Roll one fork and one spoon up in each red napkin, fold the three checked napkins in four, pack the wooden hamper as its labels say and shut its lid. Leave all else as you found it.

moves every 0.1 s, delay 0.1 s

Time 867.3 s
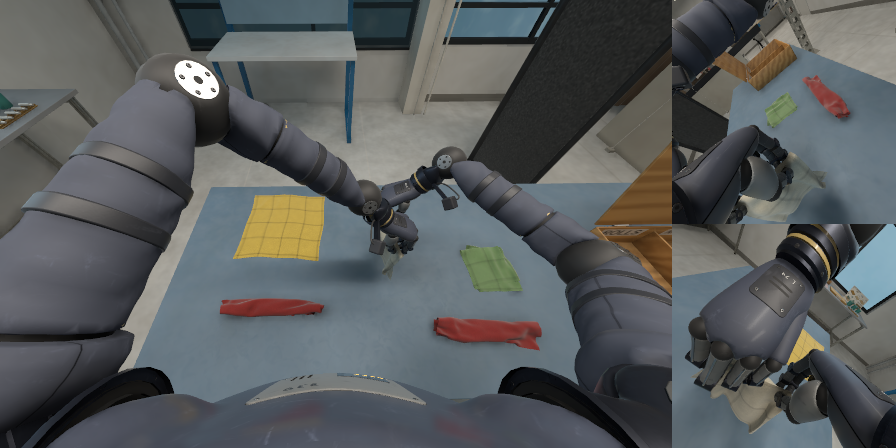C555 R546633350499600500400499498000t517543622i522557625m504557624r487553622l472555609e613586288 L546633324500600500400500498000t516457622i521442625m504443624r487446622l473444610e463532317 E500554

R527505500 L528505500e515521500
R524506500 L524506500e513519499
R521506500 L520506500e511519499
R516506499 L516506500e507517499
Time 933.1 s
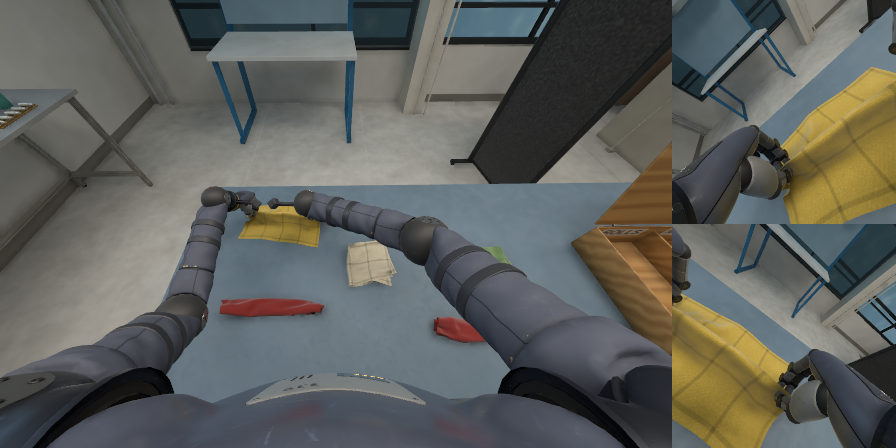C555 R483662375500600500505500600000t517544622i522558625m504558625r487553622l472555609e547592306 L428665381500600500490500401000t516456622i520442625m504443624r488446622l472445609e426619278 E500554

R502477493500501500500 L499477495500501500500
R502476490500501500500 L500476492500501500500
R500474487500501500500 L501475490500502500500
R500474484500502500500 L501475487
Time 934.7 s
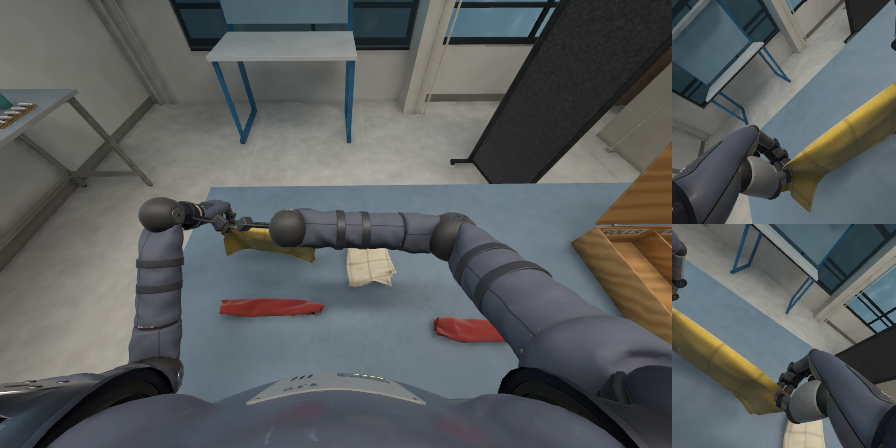C555 R482633334500600500511500599000t516544622i522558625m504558625r487553622l472555609e560592308 L426636343499600500484500401000t516456622i520442625m504443624r488446622l472445609e419626251 E500554

R498499470 L498500470
R498500472 L498500472
R497500474 L498499474
R498500478 L498500478
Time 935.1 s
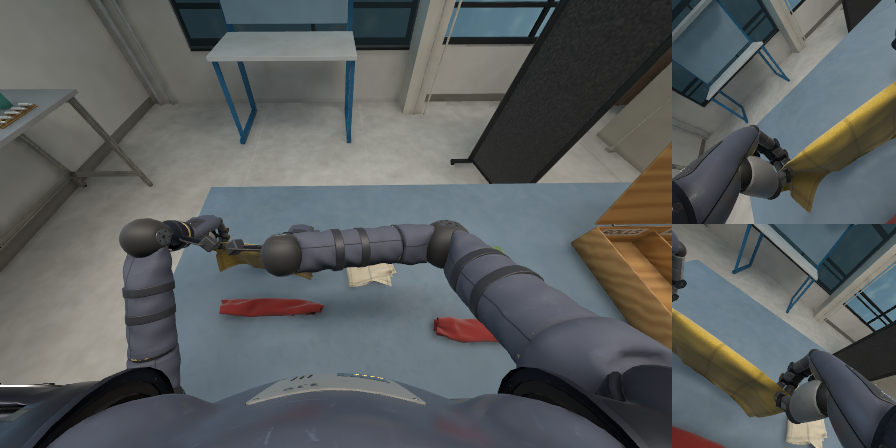C555 R480633321500600500511500599000t516544622i522558625m504558625r487553622l472555609e557595306 L424636330499600500484500401000t516456622i520442625m504443624r488446622l472445609e423629240 E500554

R499500487 L499500487
L500500496
hold
hold
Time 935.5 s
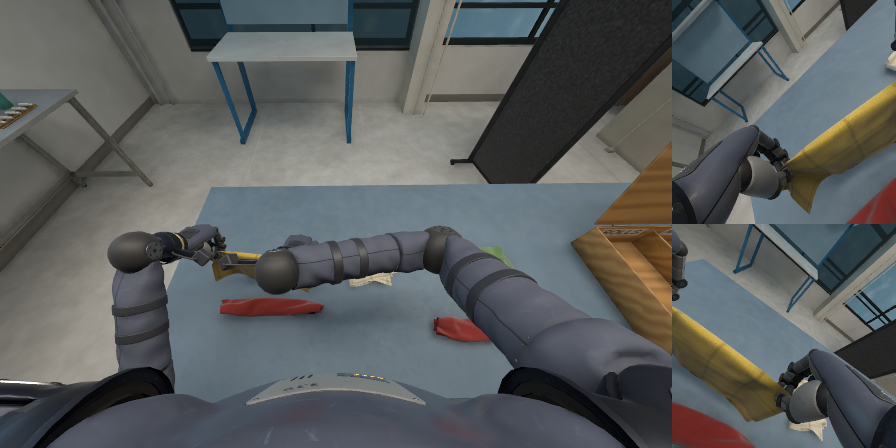C555 R480633315500600500511500599000t516544622i522558625m504558625r487553622l472555609e556597305 L424636324499600500484500401000t516456622i520442625m504443624r488446622l472445609e424629234 E500554

hold
hold
hold
hold
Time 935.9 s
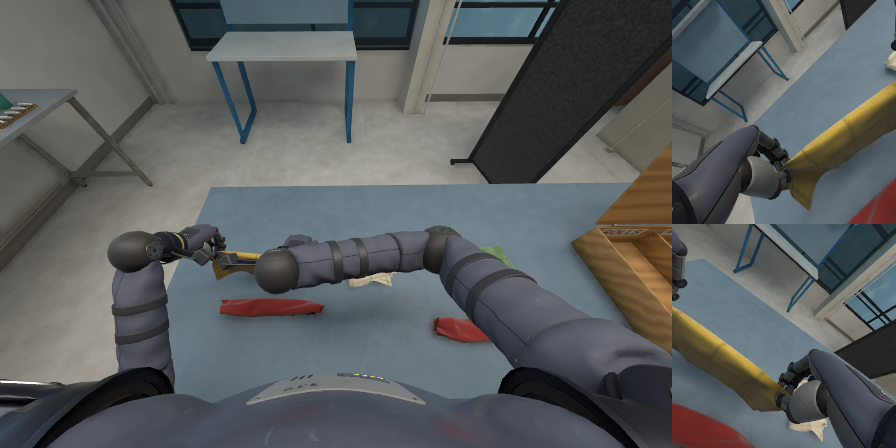C555 R480633315500600500511500599000t516544622i522558625m504558625r487553622l472555609e556597304 L424636324499600500484499401000t516456622i520442625m504443624r488446622l472445609e424629234 E500554

hold
hold
hold
hold
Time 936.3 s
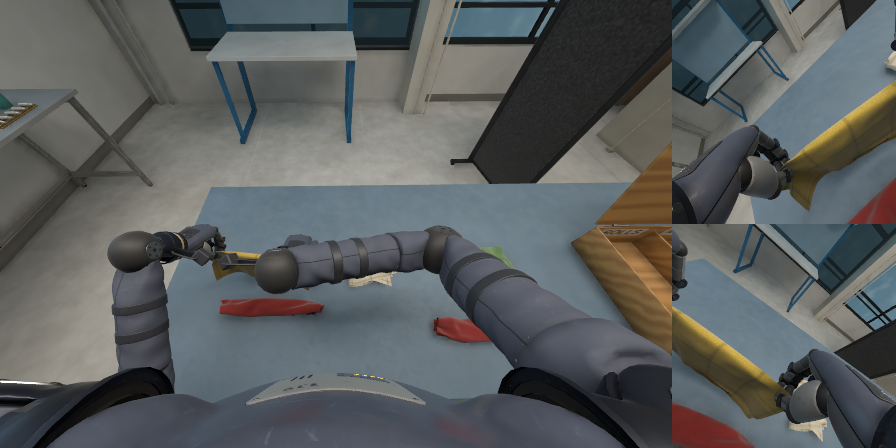C555 R480633315500600500511500599000t516544622i522558625m504558625r487553622l472555609e556597304 L424636324499600500484499401000t516456622i520442625m504443624r488446622l472445609e423629234 E500554

hold
hold
hold
hold
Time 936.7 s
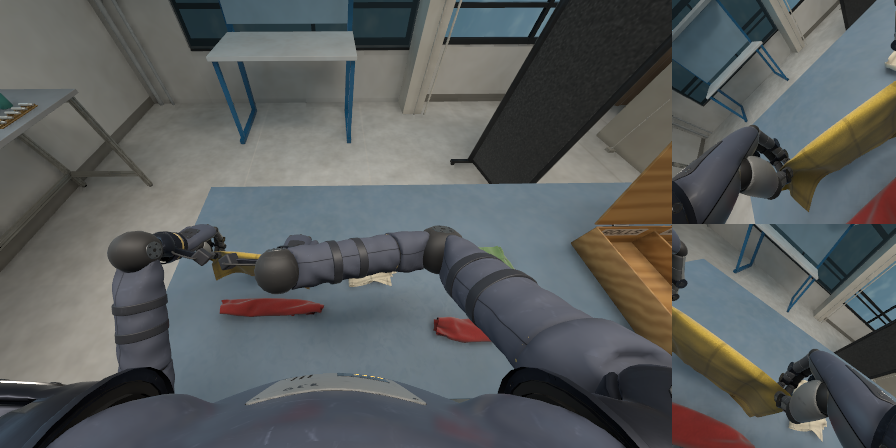C555 R480633315500600500511500599000t516544622i522558625m504558625r487553622l472555609e556597304 L424636324499600500484499401000t516456622i520442625m504443624r488446622l472445609e423629234 E500554

hold
hold
hold
hold
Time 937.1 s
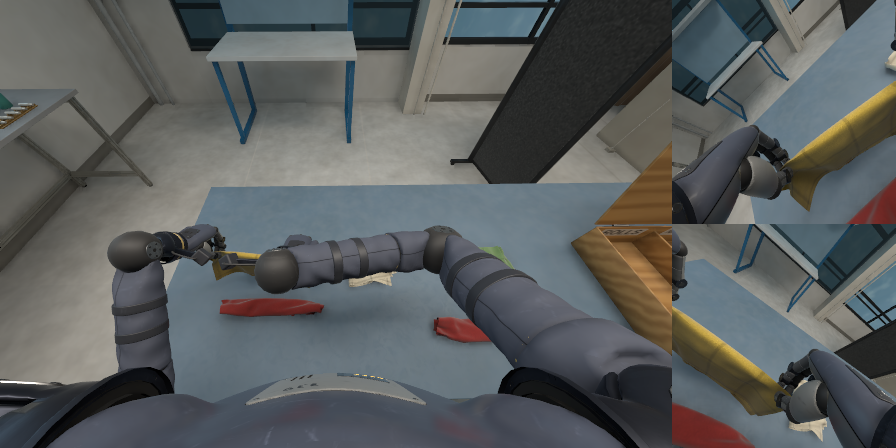C555 R480633315500600500511500599000t516544622i522558625m504558625r487553622l472555609e556597304 L424636324499600500484499401000t516456622i520442625m504443624r488446622l472445609e424629234 E500554

hold
R500505501499500500500 L500505501499500500500
R501510502498500500500 L501510502498500500500
R501514504497500501500 L501513504497500500500
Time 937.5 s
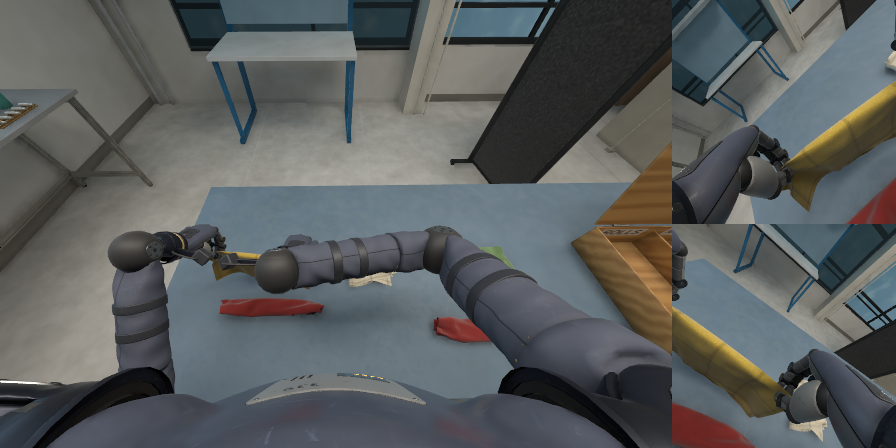C555 R480633315500600500511500599000t516544622i522558625m504558625r487553622l472555609e556597304 L424636324499600499484499401000t516456622i520442625m504443624r488446622l472445609e424629234 E500554

R501515505497500501500 L501515505497500501500
R502516507496500501500e506501499 L501516506496500501500
R502516508495500501500 L501516507496500501500
R502515510495500501500 L501515510495500501500
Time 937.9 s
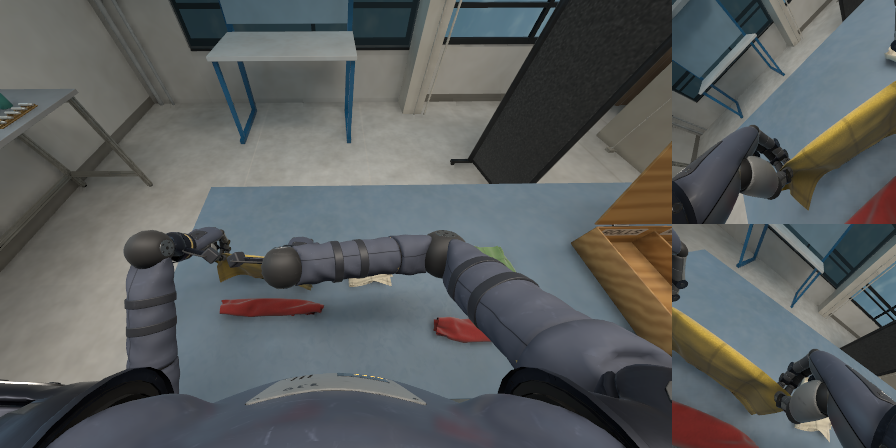C555 R480640317499600495511506599000t516544622i522558625m504558625r487553622l472555609e558599303 L424643326499600494484494402000t516456622i520442625m504443624r488446622l472445609e424629236 E500554

R502516512494500501500 L502516512494500501500
R502516515492500501500 L502516514493500501500
R503516517491500502500 L503516516492500501500
R503515518492500502500 L503515517491500502500
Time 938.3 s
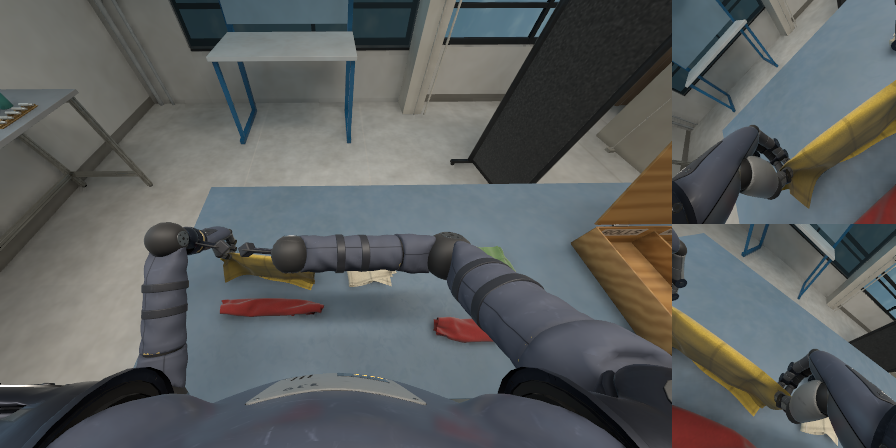C555 R481647322498599485511515598000t516544622i522558625m504558625r487553622l472555609e560600302 L425650331497599485484485403000t516456622i520442625m504443624r488446622l472445609e425629242 E500554

R503516519492500502500 L503515518491500502500
R503516520492500501500 L503515519492500501500
R504516520492500501500 L503515519493500501500
R503515520493500502500 L503515520493500501500
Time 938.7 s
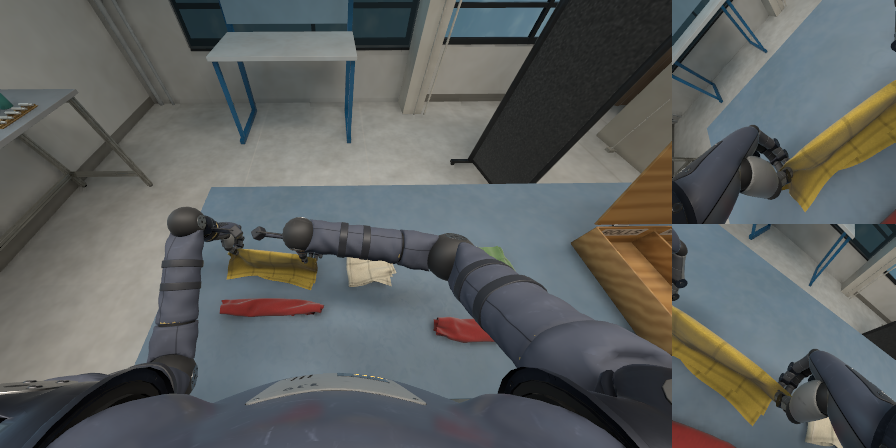C555 R482654329496596472510528595000t516543622i522558625m504558625r487553622l472555609e561600302 L426657338495596472484471405000t516456622i520442625m504443624r488446622l472445609e425628254 E500554

R503515520493500502500 L503516520493500502500
R504515520493500501500e494496504 L504515520493500502500
R504514521494500501500e492495504 L504514520494500501500
R503513521495500501500e491496503 L504512520495500500500e500490524
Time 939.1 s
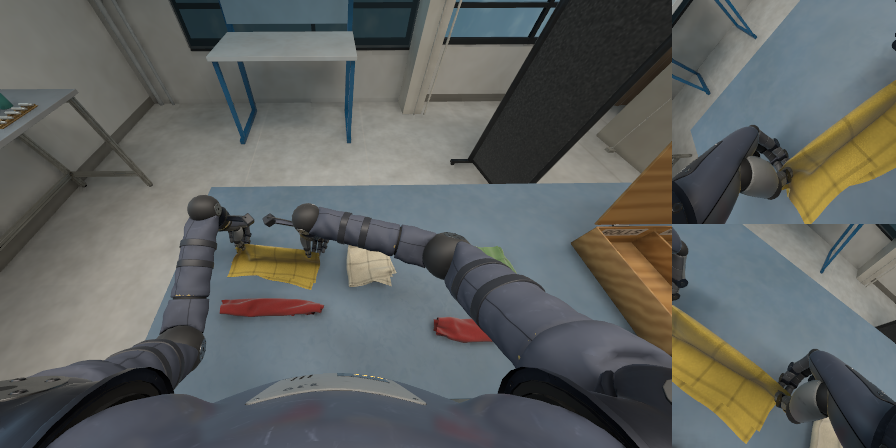C555 R484660338494592462510539592000t516543622i522558625m504557625r487553622l472555609e560599303 L427663346493592461485461409000t516456622i520442625m504443624r488446622l472445609e427625266 E500554

R503512520496500501500 L503511519496500501500e499489523
R503510519497500501500 L502510518497499501500e501489522
R503509519497500500500 L503509518498500500500e503488522
R503508518497500500500e487492504 L504508518498500500500e503488521
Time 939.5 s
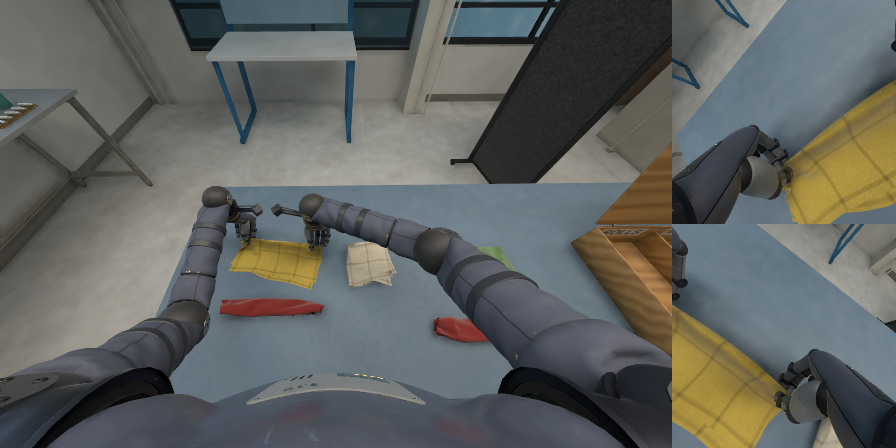C555 R485666346493589455509545589000t516543622i522558625m504557625r487553622l472555609e555598304 L429668354492589455486454412000t516456622i520442625m504443624r488446622l472445609e427620277 E500554

R503507517e488489506 L503507518498500501500e503488521
R503506516499500501500e489488507 L502506517498500501500
R503505515499500501500e487489506 L503505515
R502504514499501500500e485491503 L503504513500500500500
